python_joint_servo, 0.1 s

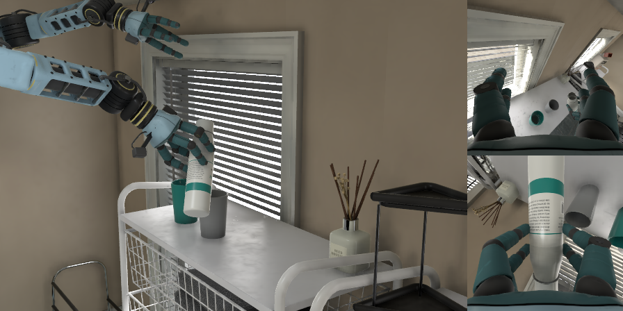R joints 87 121 -103 126 37 -43 -64, 391 -575 1049, 64 -41 -65, 10 88 -46, 43, tips 19 -28 130, 19 31 131, -19 32 131, -19 -30 131. L joints 102 -19 -83 57 -117 37 -33, 522 -341 1299, 52 -77 -36, -71 -63 32, 112, tips 19 66 131, 19 -66 131, -19 -66 131, -19 66 131. Torso joints 784. Camera -354 -1459 1287, 68 71 -20, 72 -69 0
right.servo_j([1.514, 2.110, -1.803, 2.206, 0.648, -0.758, -1.119])
right.gripper.move(0.043)
right.move_thumb(0.019, -0.028, 0.130)
right.move_index(0.019, 0.031, 0.131)
right.move_middle(-0.019, 0.032, 0.131)
right.move_ring(-0.019, -0.030, 0.131)
left.servo_j([1.787, -0.335, -1.443, 0.994, -2.035, 0.641, -0.571])
left.gripper.move(0.112)
left.move_thumb(0.019, 0.066, 0.131)
left.move_index(0.019, -0.066, 0.131)
left.move_middle(-0.019, -0.066, 0.131)
left.move_ring(-0.019, 0.066, 0.131)
torso.move(0.784)

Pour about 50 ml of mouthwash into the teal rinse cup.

right.servo_j([1.476, 1.995, -1.814, 2.162, 0.575, -0.933, -1.150])
right.gripper.move(0.029)
right.move_thumb(0.019, -0.012, 0.126)
right.move_index(0.019, 0.005, 0.124)
right.move_middle(-0.019, 0.005, 0.124)
right.move_ring(-0.019, -0.004, 0.124)
left.servo_j([1.787, -0.334, -1.443, 0.995, -2.036, 0.641, -0.571])
